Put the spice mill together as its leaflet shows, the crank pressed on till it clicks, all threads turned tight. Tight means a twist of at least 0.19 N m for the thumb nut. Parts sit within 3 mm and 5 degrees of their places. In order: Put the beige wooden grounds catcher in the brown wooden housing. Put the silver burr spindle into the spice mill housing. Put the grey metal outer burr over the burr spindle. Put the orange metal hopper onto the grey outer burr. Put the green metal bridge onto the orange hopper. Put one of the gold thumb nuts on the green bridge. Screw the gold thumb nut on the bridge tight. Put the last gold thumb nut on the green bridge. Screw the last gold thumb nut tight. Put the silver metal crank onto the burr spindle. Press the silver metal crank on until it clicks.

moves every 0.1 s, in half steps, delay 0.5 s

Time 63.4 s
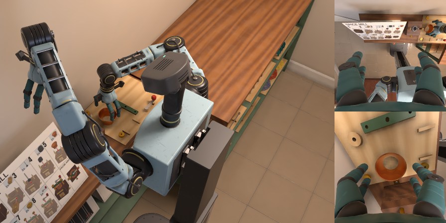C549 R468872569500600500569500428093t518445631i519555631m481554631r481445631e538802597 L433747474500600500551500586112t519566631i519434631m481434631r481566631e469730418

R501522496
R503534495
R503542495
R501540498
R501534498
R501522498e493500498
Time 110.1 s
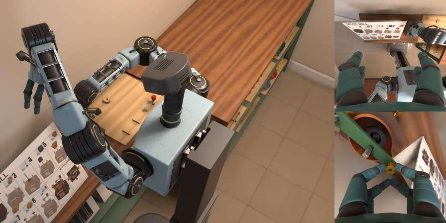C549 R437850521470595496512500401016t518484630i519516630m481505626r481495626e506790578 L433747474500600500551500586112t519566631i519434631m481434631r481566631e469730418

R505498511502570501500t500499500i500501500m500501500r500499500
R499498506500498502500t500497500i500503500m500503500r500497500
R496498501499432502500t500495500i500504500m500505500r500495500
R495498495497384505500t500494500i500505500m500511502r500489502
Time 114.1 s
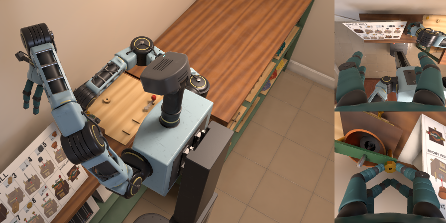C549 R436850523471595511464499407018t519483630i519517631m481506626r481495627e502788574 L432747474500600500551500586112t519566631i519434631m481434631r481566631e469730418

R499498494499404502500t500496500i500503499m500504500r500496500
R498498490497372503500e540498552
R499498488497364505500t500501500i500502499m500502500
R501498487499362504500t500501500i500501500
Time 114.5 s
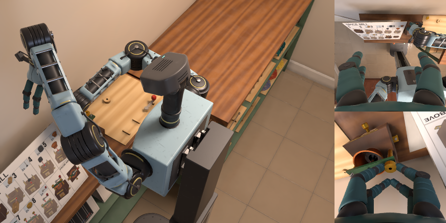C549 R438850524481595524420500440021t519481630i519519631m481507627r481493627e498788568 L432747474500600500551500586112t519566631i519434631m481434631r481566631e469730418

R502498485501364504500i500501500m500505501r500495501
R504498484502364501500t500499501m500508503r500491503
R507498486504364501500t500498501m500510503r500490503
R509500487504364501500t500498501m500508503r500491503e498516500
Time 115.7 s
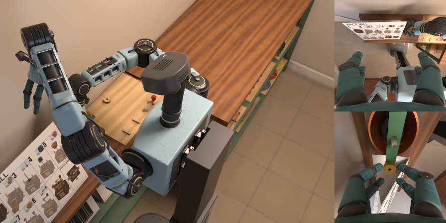C549 R440850518494595470598500479029t519478631i519523631m481522631r481478631e506795578 L433747474500600500551500586112t519566631i519434631m481434631r481566631e469730418

R504500501500500500500t500512496i500487495m500487495r500512495
Rt500513496i500487495m500487494r500512494
Rt500513495i500486494m500488494r500512494
R502498500500524500500t500515494i500481492m500489494r500511494
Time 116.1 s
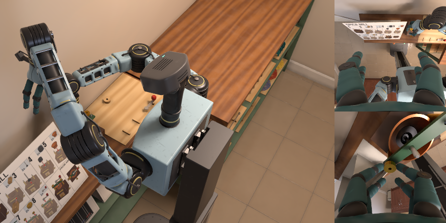C549 R441850518509595471596500530024t519479631i519519631m481516631r481484631e502796574 L432747474500600500551500586112t519566631i519434631m481434631r481566631e469730418

R498498499500564500500i500480492
R494498499500602500500i500479491e526492531
R490498502500622500500t500517494i500477489m500488494r500512494
R491498504500628502500t500519492i500474487m500485492r500515492
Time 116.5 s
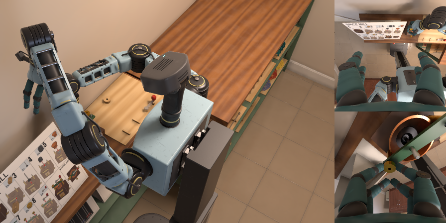C549 R441850518509595471595500530020t519481631i519518630m481506627r481493627e502796574 L432747474500600500551500586112t519566631i519434631m481434631r481566631e469730418

R491498506499630502500t500521491i500471485m500483490r500517490e519476520
R494498510498630500500t500520491e508472508
R495498512498630500500e497470497
R497498513500628500500
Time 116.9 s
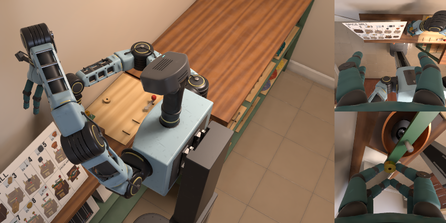C549 R439850518494595470598500481019t519482630i519517630m481505627r481494626e506795578 L433747474500600500551500586112t519566631i519434631m481434631r481566631e469730418

R499498513500628500500
R501498514500628500500
R504498516498630500500e471488466
R506498515500630500500e467488459
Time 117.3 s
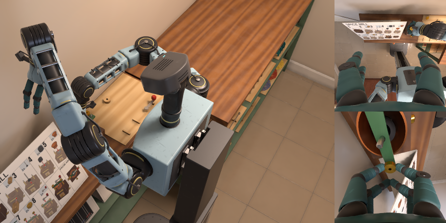C549 R437851519475595483557500418018t519483630i519517630m481505626r481494626e508790580 L433747474500600500551500586112t519566631i519434631m481434631r481566631e469730418

R508498515500630502500e463492451
R509498512502616500500t500510497i500484494m500491496r500509496
R511498510500592502500t499500500i500499500m500499500r500499500
R507498504500534500500t500498500i500502500m500502500r500498500
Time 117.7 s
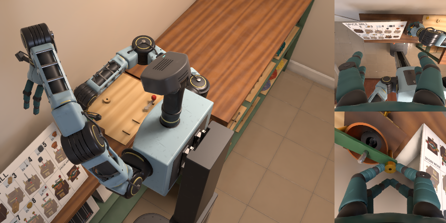C549 R437851522470595505483500401018t518483630i519518630m481505626r481494626e504788576 L432747474500600500551500586112t519566631i519434631m481434631r481566631e469730418

R500498500499462502500t500496500i500504500m500504500r500496500
R497498495499402502500t500496500i500504500m500504500r500497500e528500540
R498498490497372505500r500497500
R499498488497364505500t500500499m500502500
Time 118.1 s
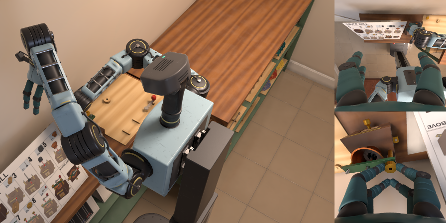C549 R438850524480595524423500436019t518483630i519518631m481506627r481494627e498787568 L432747473500600500551500586112t519566631i519434631m481434631r481566631e469730418

R501498485499362504500t501500500i500499500m500507502r500494502e540508546
R502498485501364504500t500499501i500499500m500510503r500491503e531508534
R504498484502364501500t500498501i500499500m500511503r500490503
R507498486504364501500i500501500m500509502r500492502
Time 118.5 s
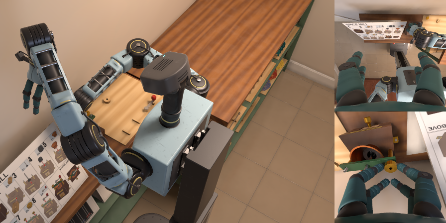C549 R437850523472595514454499411028t518479630i519523631m481509627r481490627e502787573 L433747474500600500551500586112t519566631i519434631m481434631r481566631e469730418

R509500487504364501500t500499500
R512500491502364501500r500496501
R515500492502364500500m500502501
R516500496500364500500t500504500i500496500m500497501r500503501e475520473
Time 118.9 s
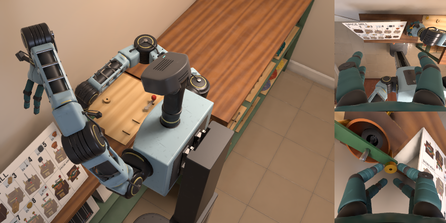C549 R437850521469595491524499403028t519478631i519522631m481516629r481484629e507788579 L433747474500600500551500586112t519566631i519434631m481434631r481566631e469730418

R517500496500362500500e469510464
R516500498500388500500t500504500i500496500m500495500
R510498500500430502500t500499500i500496500m500495500r500505500
Ri500496500m500495500r500505500
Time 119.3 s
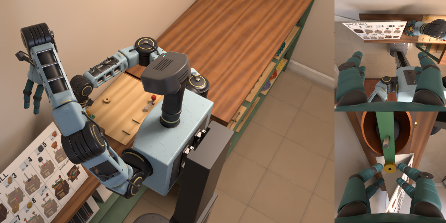C549 R439850518488595472591500460030t518477631i519523631m481523630r481477630e507794579 L433747474500600500551500586112t519566631i519434631m481434631r481566631e469730418

Ri500496500
R504498501500500500500t500505499i500494498m500494498r500505498
Rt500512497i500485494m500486494r500514494
Rt500517494i500479490m500480490r500520490
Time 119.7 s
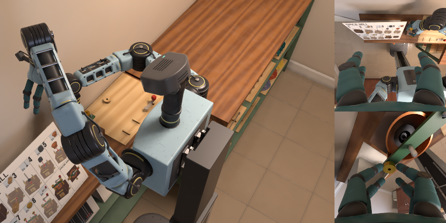C549 R441851518507595470597500523024t519479631i519520631m481519631r481481631e503795575 L432747474500600500551500586112t519566631i519434631m481434631r481566631e469730418

R500500500500524500500i500479490m500482491
R496498499500564502500t500516493i500477489m500487493r500513493
R492498500500602502500e528490532
R490498502500622500500t500516493i500475487m500486492r500514492e528480532
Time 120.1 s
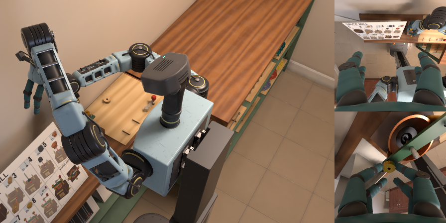C549 R442850518509595471595500530021t519479631i519516631m481512630r481488630e502795574 L433747474500600500551500586112t519566631i519434631m481434631r481566631e469730418

R491498504498628500500t500518492i500472485m500483490r500517490
R492498508498630500500t500519492i500471484
R492498510498630500500
R495498512500630500500
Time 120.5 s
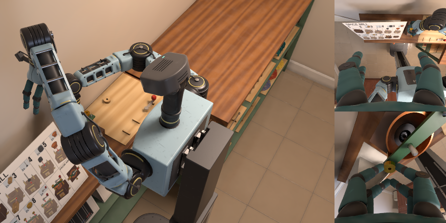C549 R440851518500595470600500500018t518482630i519516630m481505627r481494627e504795577 L433747474500600500551500586112t519566631i519434631m481434631r481566631e469730418

R497498513500628500500e488470486
R499498515500628500500
R502498516500628500500
R504498517500630500500
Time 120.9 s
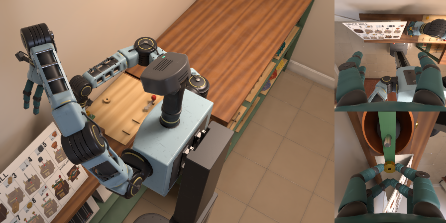C549 R438851518478595478571500430018t518482630i519516630m481505627r481495627e508791580 L432747474500600500551500586112t519566631i519434631m481434631r481566631e469730418

R508498517500630500500e464490455
R510498516502630500500e463494451
R512498514502616500500t500509497i500484494m500491496r500509496e469498456
R511498510502590500500t500499500i500499500m500501500r500499500e474502463
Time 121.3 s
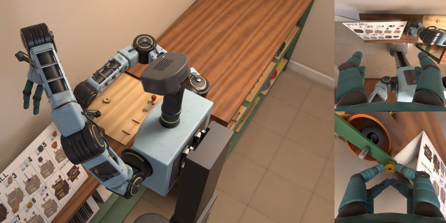C549 R436851521469595499502500400018t518482630i519516630m481505627r481495627e505787577 L432747474500600500551500586112t519566631i519434631m481434631r481566631e469730418

R507498504500534500500t500497500i500502500m500502500r500498500e490502486
R502498500499462502500t500495500i500503500m500504500r500496500
R499498494499402502500t500496500i500503500
R498498490497372505500t500498500m500503500r500497500e540498552
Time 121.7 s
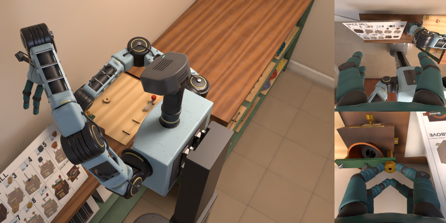C549 R437851524477595521432500426018t518483630i519517630m481505627r481494627e499786570 L432747474500600500551500586112t519566631i519434631m481434631r481566631e469730418

R499496488497364505500t500501500i500501499
R501496485499364504500t500502500
R502498485501364504500
R504500484502364501500t500500501i500501500m500508502r500492502
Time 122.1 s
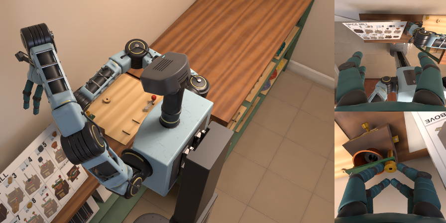C549 R437851524476595519437499422027t518478630i519521631m481509627r481491627e500786571 L432747474500600500551500586112t519566631i519434631m481434631r481566631e469730418

R507500488504364501500t500498501m500510503r500490503e509522510
R509500487504364501500i500501501m500511503r500489503e500522502
R512500491502364501500e490524492
R515500492500364500500t500499500m500505501e481524482
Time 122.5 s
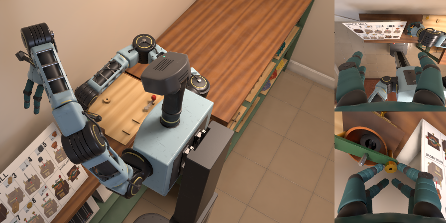C549 R437850521468595494513498401027t518479630i519522630m481511627r481489627e507787579 L433747474500600500551500586112t519566631i519434631m481434631r481566631e469730418

R515500494500362500500t500504500i500496500m500497501r500503501e475522473
R516498496500362500500i500495500m500497501r500503501e471518466
R514498499500388502500t500504500i500495500e471514466
R510498500499432502500t500499500i500495500m500495500r500504500e483506480
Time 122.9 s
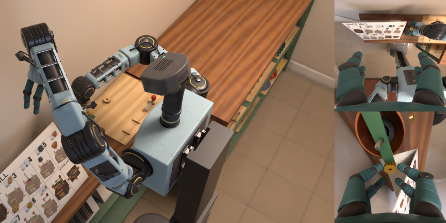C549 R438850519482595475581500442029t518477631i519523631m481521630r481479630e508791580 L433747474500600500551500586112t519566631i519434631m481434631r481566631e469730418

Ri500495500r500505500e491504490
R506500501500492500500t500508498i500489496m500488496r500511496
Rt500517494i500478490m500479490r500521490
R502500500t500523490i500470483m500472484r500527484
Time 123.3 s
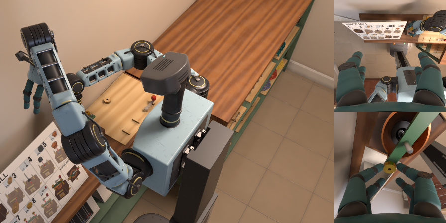C549 R441851518506595470598500517023t518480631i519519631m481519631r481481631e503795575 L432747474500600500551500586112t519566631i519434631m481434631r481566631e469730418

Ri500472485m500479488r500521488
R500498500500524502500t500522491i500470484r500518490
R496498501500566502500m500482490
R492498502500602500500e524488529
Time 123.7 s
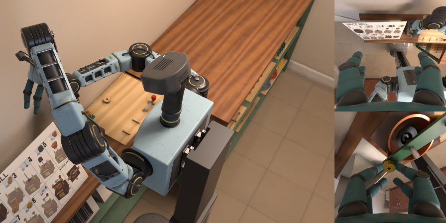C549 R442851518509595470595500530020t518480631i519516631m481509628r481491628e502795574 L433747474500600500551500586112t519566631i519434631m481434631r481566631e469729418

R490498502500622500500e526480531
R489498505500628500500e520474522
R490498509498630500500e516472517
R492498510498630500500
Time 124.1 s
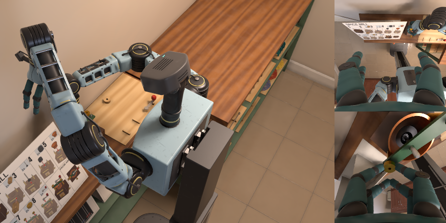C549 R441851518505595470599500517018t518482630i519516631m481505627r481495626e503795575 L432747474500600500551500586112t519566631i519434631m481434631r481566631e469729418

R495498512498628500500
R497498513500628500500
R499498515500628500500
R502498516500630500500e474480469
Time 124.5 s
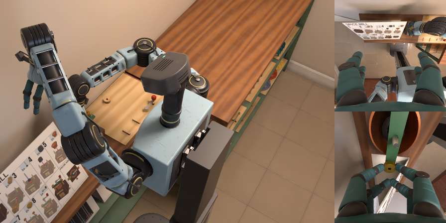C549 R438851518483595475584500445018t518482630i519516631m481505627r481495627e507791580 L433747474500600500551500586112t519566631i519434631m481434631r481566631e469730418

R504498517500630500500e470478462
R508498517500630500500
R510498514502630500500t501519492i500470484m500483490r500517490
R511498512502616500500t500510497i500484494m500491496r500509496
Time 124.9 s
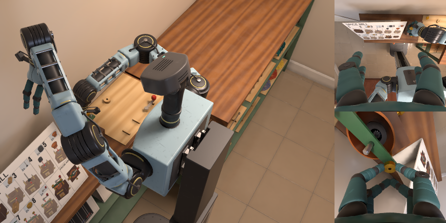C549 R436851520470595493522500402018t518483630i519516631m481505627r481495627e506787578 L432747474500600500551500586112t519566631i519434631m481434631r481566631e469730418

R511498510502590501500t500499500i500499500m500499500r500501500
R507498504500534502500t500498500i500502500m500502500r500498500
R502498500499462502500t500496500i500504500m500504500r500496500e510494514
R499500494499402502500t500494500i500504499m500510501r500490501
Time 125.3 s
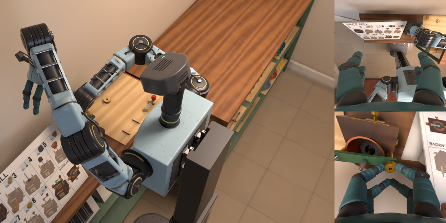C549 R437851523473595513455500411018t518483630i519517631m481505627r481495627e502784573 L432747474500600500551500586112t519566631i519434631m481434631r481566631e469730418

R498498490497372503500t500494500i500504499m500513502r500488502
R499498488497364505500t500498500i500503499m500512503r500488503
R501496485497364505500i500501500m500509502
R502498485501364504500r500494502e531514536
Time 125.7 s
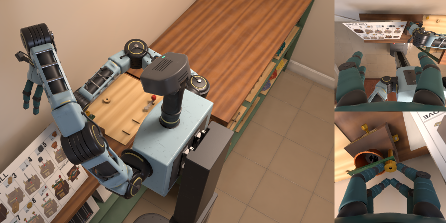C549 R438850524479595523425500434023t518481630i519520632m481507628r481492627e499785568 L432747474500600500551500586112t519566631i519434631m481434631r481566631e469730418

R505498486502364501500m500504501
R507500488504364501500
R509500487504364501500
R512500489502364501500
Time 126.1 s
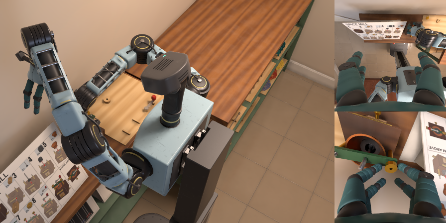C549 R437851522468595500493498400031t518476631i519524631m481520630r481480630e505786577 L433747474500600500551500586112t519566631i519434631m481434631r481566631e469730418

R514500490502364500500e481524482
R515500494500362500500t500504500i500495500m500495500r500505500e475520473
R516498496500362502500e466516463
R514500499499388502500e472512468
